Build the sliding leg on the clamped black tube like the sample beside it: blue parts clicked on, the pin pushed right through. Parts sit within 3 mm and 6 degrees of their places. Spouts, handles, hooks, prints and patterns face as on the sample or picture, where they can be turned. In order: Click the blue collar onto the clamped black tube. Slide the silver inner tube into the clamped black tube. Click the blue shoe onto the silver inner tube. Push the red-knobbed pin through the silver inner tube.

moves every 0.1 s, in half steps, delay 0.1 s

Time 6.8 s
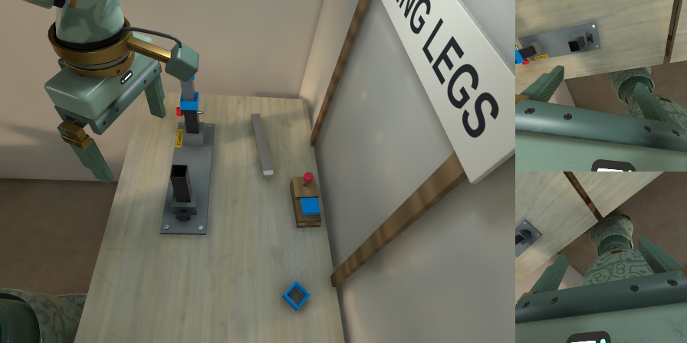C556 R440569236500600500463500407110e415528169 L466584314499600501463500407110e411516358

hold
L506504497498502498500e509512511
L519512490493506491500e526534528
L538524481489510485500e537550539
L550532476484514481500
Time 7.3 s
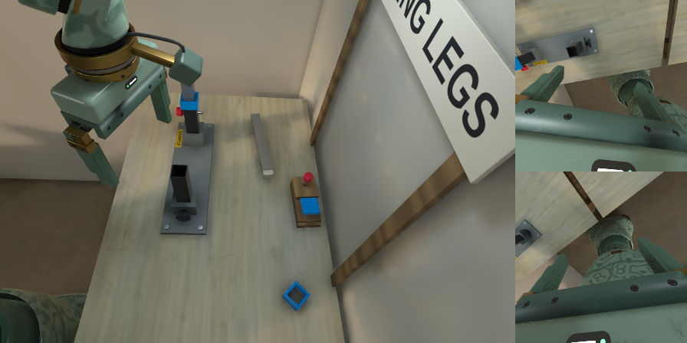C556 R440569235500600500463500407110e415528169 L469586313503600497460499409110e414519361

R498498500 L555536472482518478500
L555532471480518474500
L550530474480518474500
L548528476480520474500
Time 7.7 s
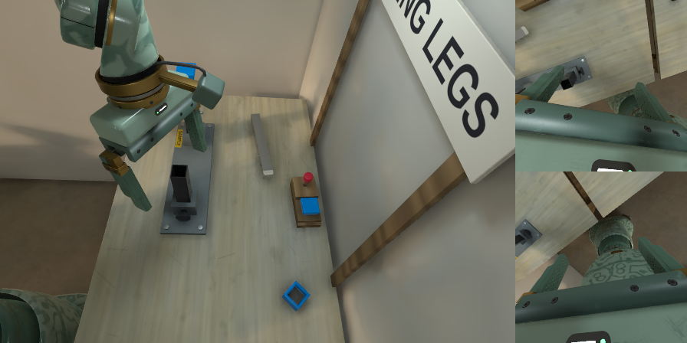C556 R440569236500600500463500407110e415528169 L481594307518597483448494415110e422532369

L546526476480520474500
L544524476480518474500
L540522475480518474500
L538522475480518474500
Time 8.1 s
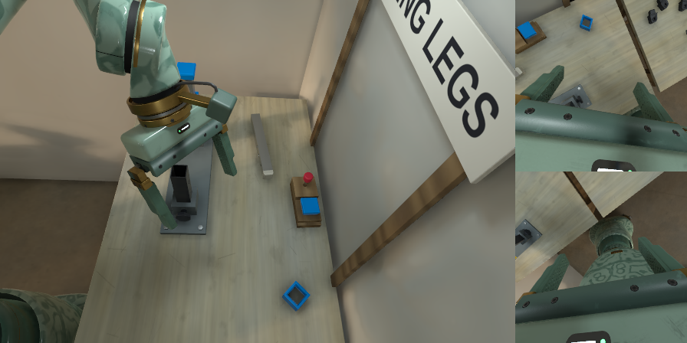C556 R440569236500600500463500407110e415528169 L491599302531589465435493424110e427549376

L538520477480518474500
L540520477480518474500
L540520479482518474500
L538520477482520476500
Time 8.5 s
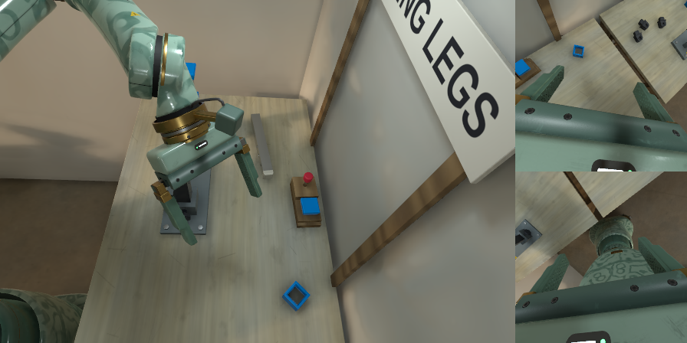C556 R439569236500600500463500407110e415528169 L499604296540575448424495435110e428559378

L534518481484516479500
L527516484487512483500
L519508492491506489500
L508502497
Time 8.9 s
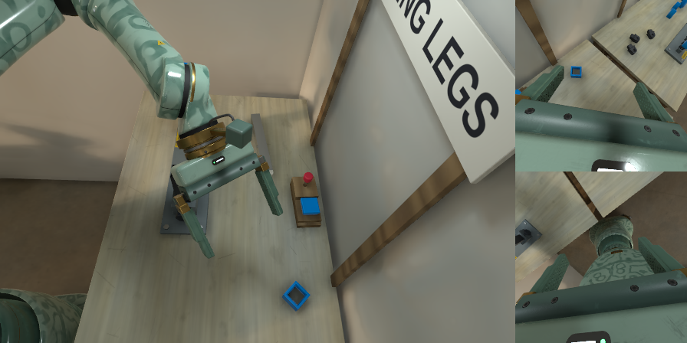C556 R440569236500600500463500407110e415528169 L506608292543563436417500444110e431565378

hold
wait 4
L498498500
hold
L498498500
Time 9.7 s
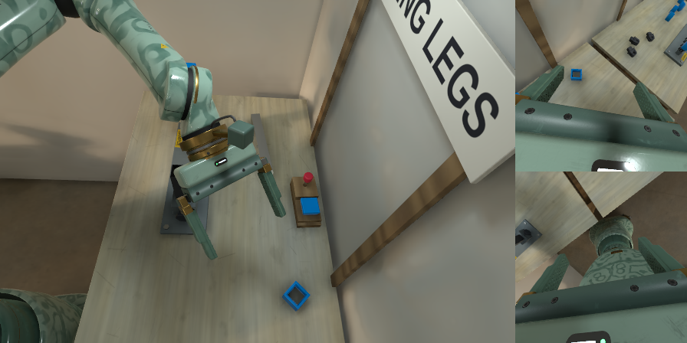C556 R440569236500600500463500407110e415528169 L507608292544562435417500444110e431566378

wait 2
L498500500
R498496500
R498490500e494486501 Le500498500
R498484500e490476503 L500500500e502496500
R496480502e488472503 L500500502e502494500
R498476500e488472503 L498504500e502492500
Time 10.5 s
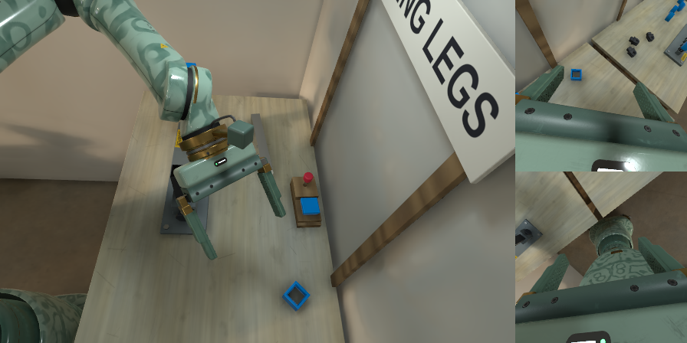C556 R439567236500600500463500407110e414525169 L507607292544562435417500444110e431565378

R500472500e488468505 L500502500e502490500
R498466500e486462505 Le502488500
R498464500e486458505 Le502486498
R498462500e486458505 Le502486498
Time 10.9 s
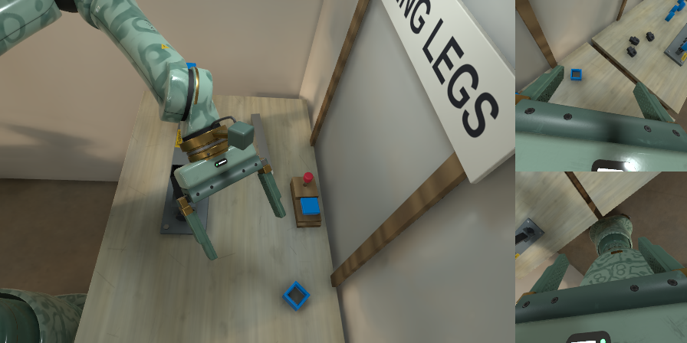C556 R439561236500600500463500407110e411518170 L507608292544562435417500444110e432563378

R500460500e485456507 Le502484498
R500458500e485454507 L498502500e502484498
R498454500e485452507 L498502502e500482496
R498454500e485452507 Le500484496
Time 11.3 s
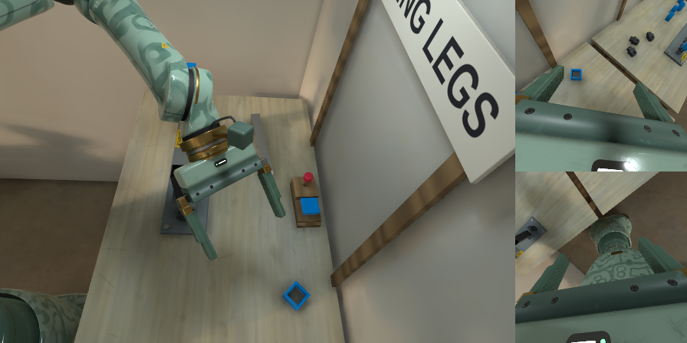C556 R439553236500600500463500407110e407509172 L507608292544562435417500444110e432560378

R500456500e485454507 Le500484496
R500458500e487456507 Le500484496
R500458500e490458505 Le501484494
R500460500e490458505 Le501482494
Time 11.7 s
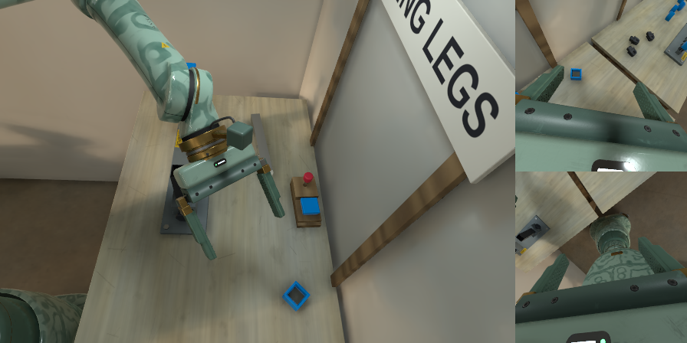C556 R439543236500600500463500407110e404499173 L507608292544562435417500444110e432556377

R498464500e490460505 Le501484494
R498468498e492464503 Le499486494
R500470498e494470503 L498498502e498488496
R500474500e494474503 Le498488496
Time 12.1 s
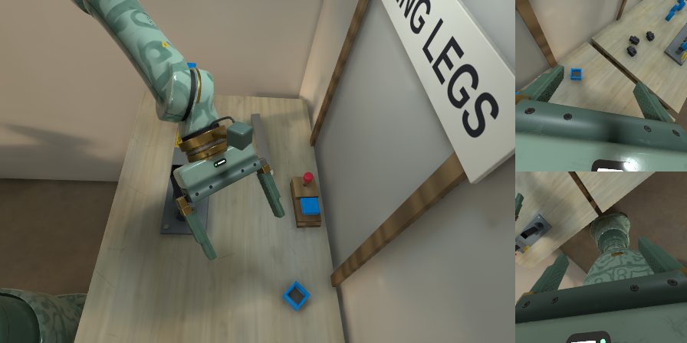C556 R439535236500600500463500407110e402490174 L507608292544562435417500444110e432553375

R500480500e496480504 Le500492496
R500484500e496484502
R500490498 L498498500
hold
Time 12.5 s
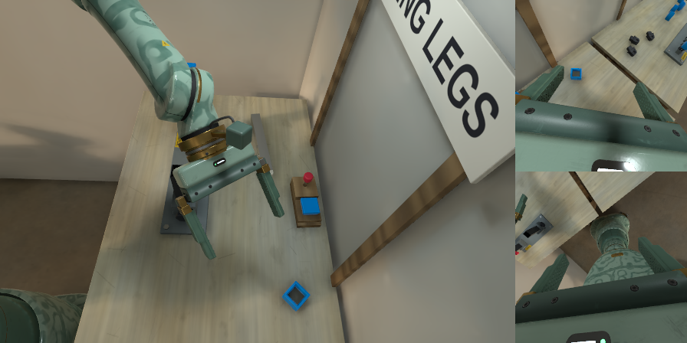C556 R439531236500600500463500407110e401486175 L506608292544562435417500444110e432551375

R500498500
hold
L500498500
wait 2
B501506500
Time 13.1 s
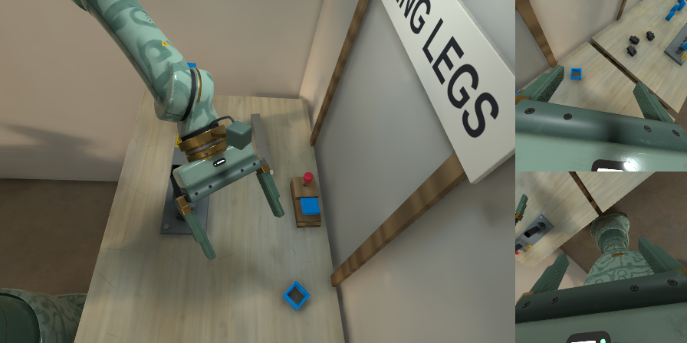C556 R440531236500600500463500407110e401486175 L506608292544562435417500444110e432551375

B502516500
B503528500
B504537500
B505542500
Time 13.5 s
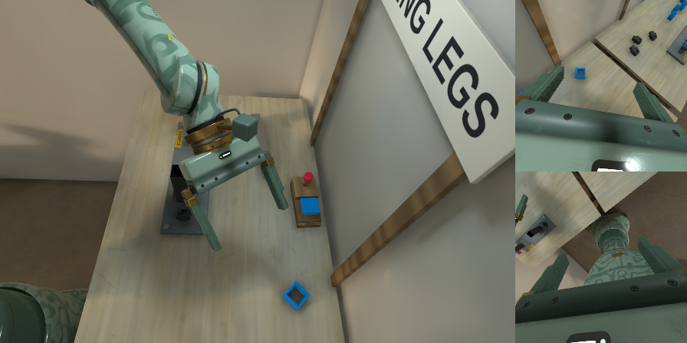C556 R442530240500600500463500407110e404486180 L509607297544562435417500444110e435551380

B506545500
B505543500
B504539500
B504531500
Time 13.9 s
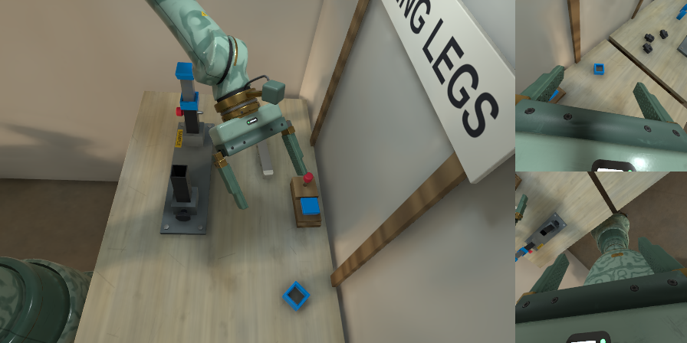C556 R452531257500600500463500407110e413485197 L519608314544562435417500444110e444551396

B503521500
B501509500
hold
hold
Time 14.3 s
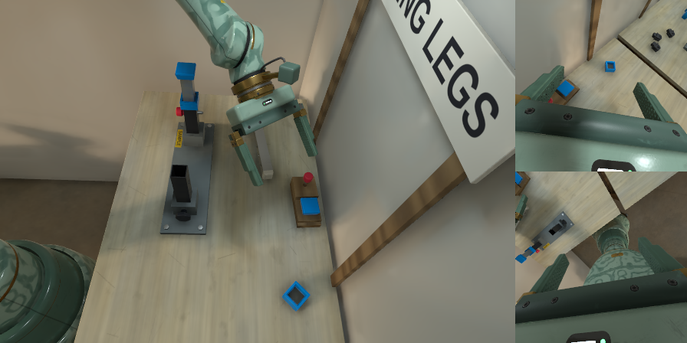C556 R457531267500600500463499407110e418485205 L523608323544562435417499444110e449551405

hold
hold
L505518486506498504460
L507538464513496511460
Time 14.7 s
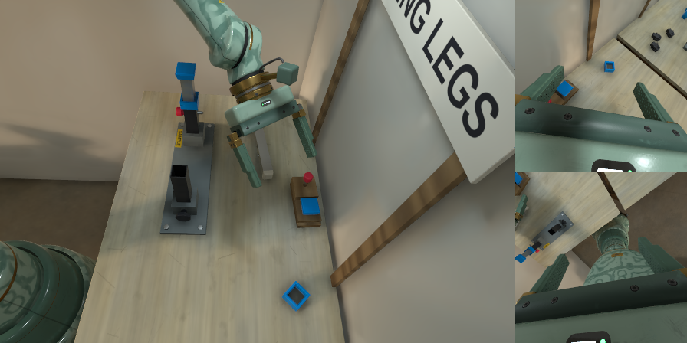C556 R456531266500600500463500407110e418485205 L523608322544562435417500444110e449551405

L513560445519492516460
L516574435524490520490
L516582431528488522500
L512582431528488522500
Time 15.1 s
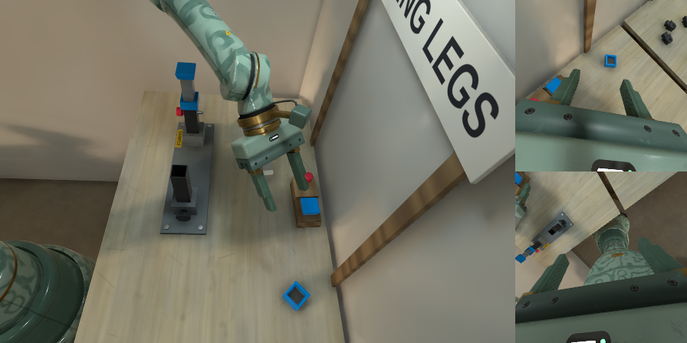C556 R456530266500600500463500407110e418485205 L526620312539574445420498440064e457563394

L510582431528488522500
L508584430530490525500
L510582433528490522500
L510578435526490520500
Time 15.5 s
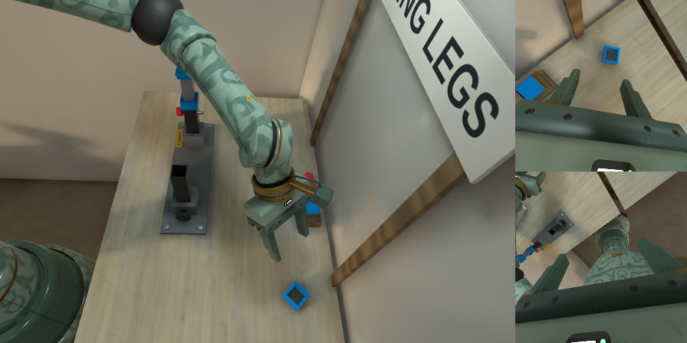C556 R456530266500600500463500407110e418485205 L529637297529589465425498434064e467574371

L507560446521492516500
L505540462513496511500
L502520482508498505500
L501506494
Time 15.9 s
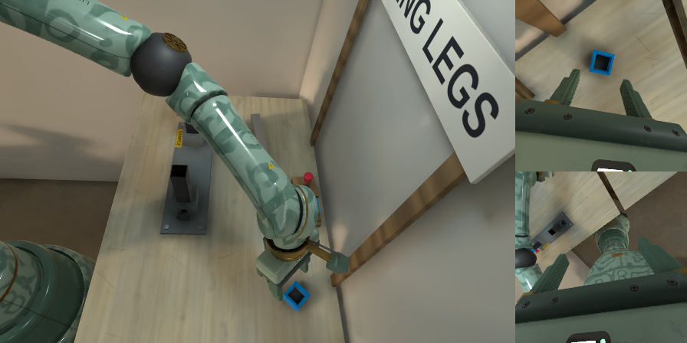C556 R456531265500600500463500407110e418485205 L531651286519596481429500430064e472578346

hold
hold
L506508497
L513520493
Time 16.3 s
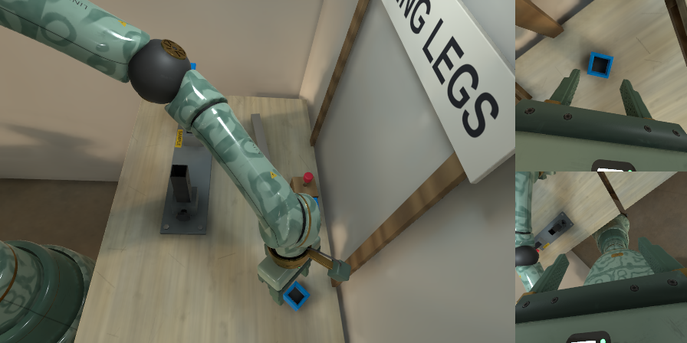C556 R456530266500600500463500407110e418485205 L531651285519597482429500429064e472578344

L517534487500502500500
L517542487
L511538489
L507528493
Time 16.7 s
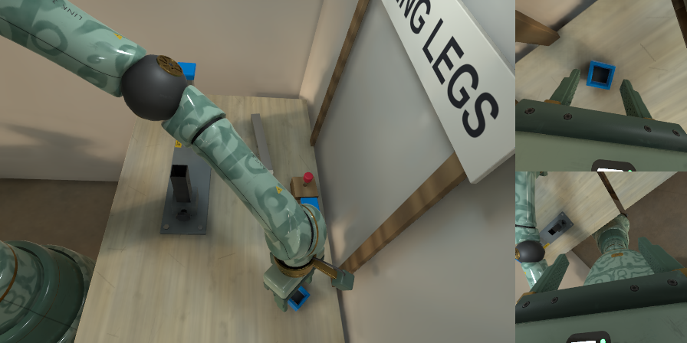C556 R456531266500600500463500407110e418485205 L535658283518597482429500430064e471579334

L502514496
L500504500
L500500502500500500500
L500500502500500500460
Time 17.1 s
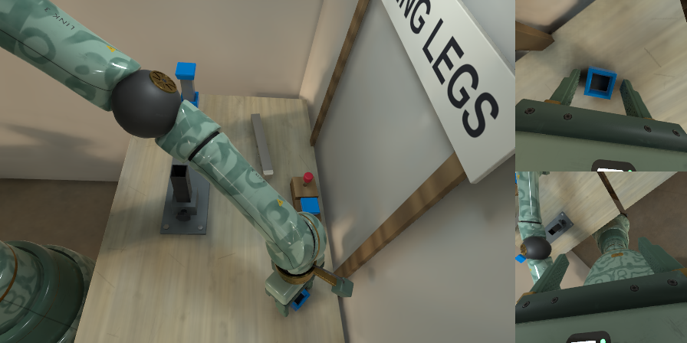C556 R456530266500600500463500407110e418485205 L536662282518597482429500430064e470579327

L500498500500500500460
L498498500500500500460
L498498500500500500462
L500496500
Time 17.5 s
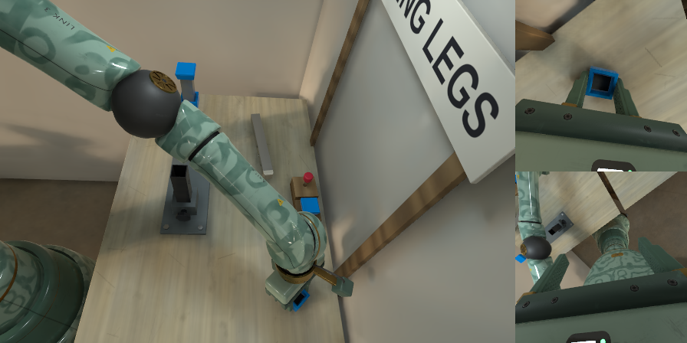C556 R456530266500600500463500407110e418485205 L536662282518597482429500430038e470579327

L498480504500504500500
L491460511500506500500
L471446530498512500500
L452440546498520500500e503492627
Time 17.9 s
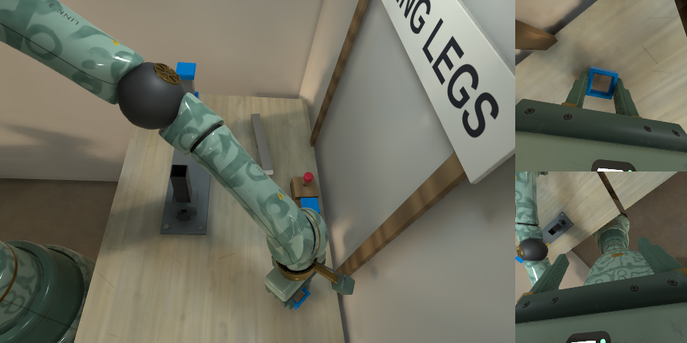C556 R456531265500600500463500407110e418485205 L535658283518597482427501431038e471579334

L437440559500524500500
L429442560500524502500
L425442562500526502500
L425440560500526502500
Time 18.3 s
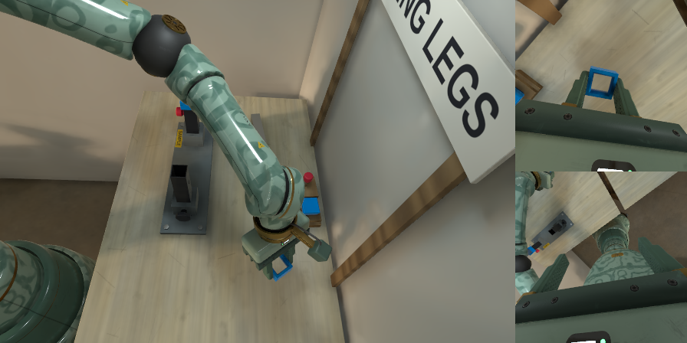C556 R456531266500600500463500407110e418485205 L523646294516596479417501444038e470576361

L423440560500526502500
L423440558500526502500
L421442560500526502500
L421444558500526502500
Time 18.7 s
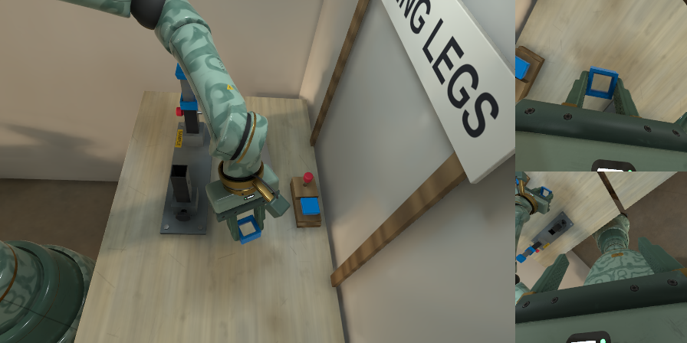C556 R456530266500600500463500407110e418485205 L506633307512596476408501460038e464568382

L419448559502528502500
L417456561502530502500
L414468563500530502500
L412480565500530502500
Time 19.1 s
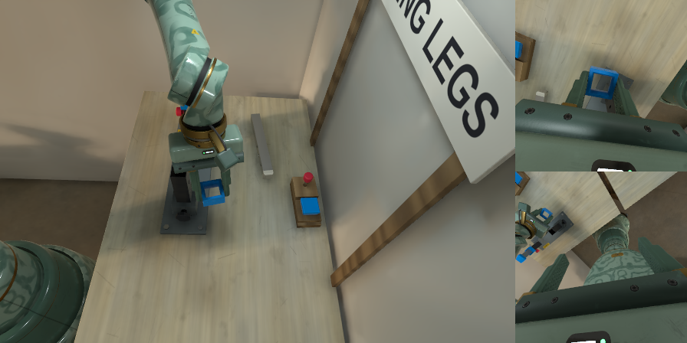C556 R456530266500600500463500407110e418485205 L489623320507597475402501479038e456556398

L427494556500526502500
L448506542500518502500
L472508524500510502500
hold
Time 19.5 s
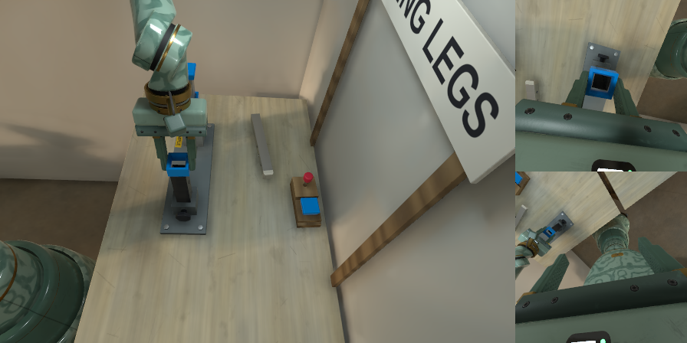C556 R456530266500600500463500407110e418485205 L474621331501597474400500497038e446545408

hold
hold
L504510498502502500500
L506522497
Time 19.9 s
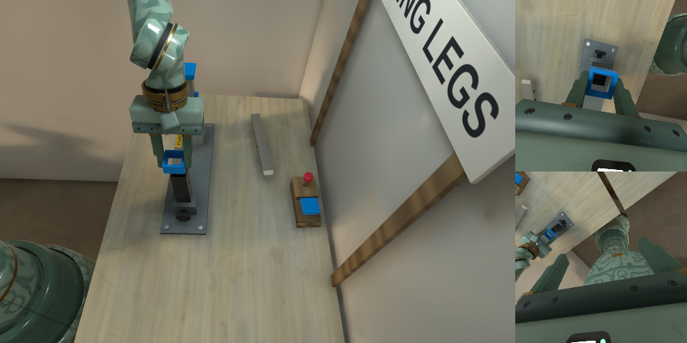C556 R456530266500600500463500407110e418485205 L473621332500597474400500498038e445543408

L504528496
L502528500
L500526500
L498526498500500500500
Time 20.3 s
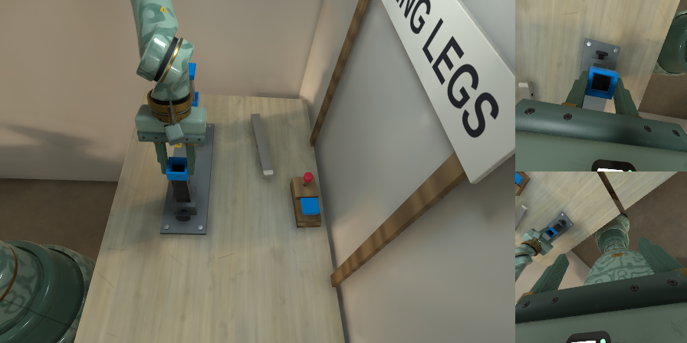C556 R456531266500600500463500407110e418485205 L474627332500597475400500499038e446547407

L498526498
L498526498
L498528500
hold
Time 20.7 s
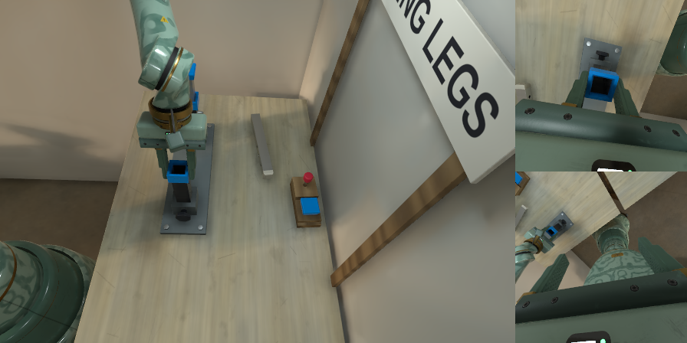C556 R455530265500600500463500407110e418485205 L474630332500597476400500499038e447549406

hold
hold
L498530502
L498534502
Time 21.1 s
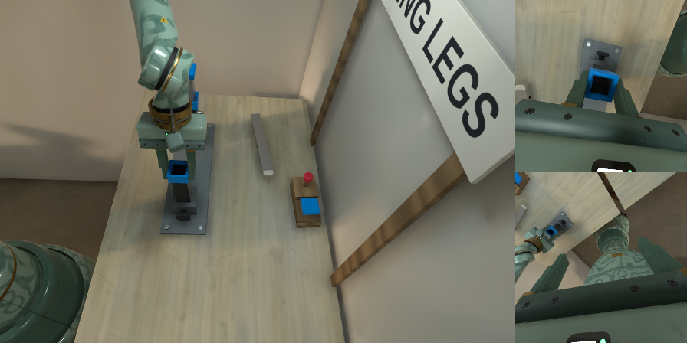C556 R455530265500600500463500407110e418485205 L474630331500597475400500499038e447549406

hold
L498534502
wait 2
L498516502
L498500504
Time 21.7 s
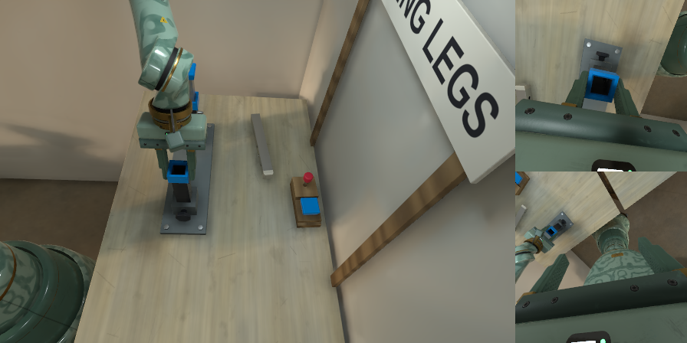C556 R455530265500600500463500407110e418485205 L474630331501597474400500499038e447549406

L498498504
L498496504
hold
hold
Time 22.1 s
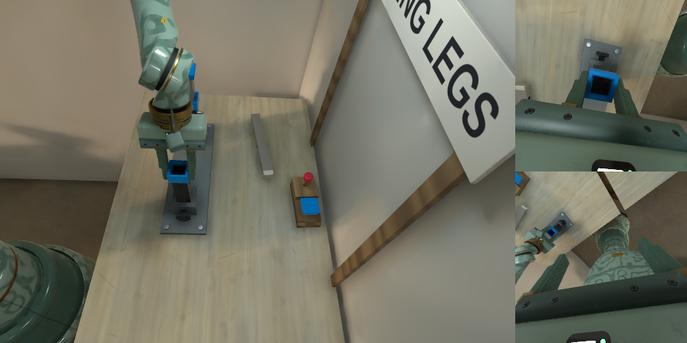C556 R456530265500600500463500407110e418485205 L474630331500597475400500499038e447549406

L500496504502500502526
hold
hold
hold
